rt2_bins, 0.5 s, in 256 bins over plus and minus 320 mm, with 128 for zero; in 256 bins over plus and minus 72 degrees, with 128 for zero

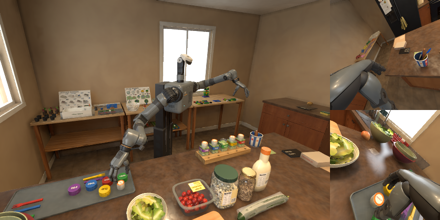R 73 -776 83, 2 1 -100, -13 -99 -2, 63, tips 17 7 124, 27 86 125, 6 86 124, -13 40 67. L 513 381 359, 1 -1 -100, -100 0 -1, 96, tips 17 13 122, 29 -106 123, 6 -107 125, -18 -107 121. Base. Camera 626 -1273 701, -47 82 -32, 87 50 1

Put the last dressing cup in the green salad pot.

0 128 127 126 128 128 128 106 128 131 128 128 126 128 128 126 128 128 128 128 128 128 128 128 128 128 0 128 128 128 128 128 128 128 128 128 128 128 128 128 128 128
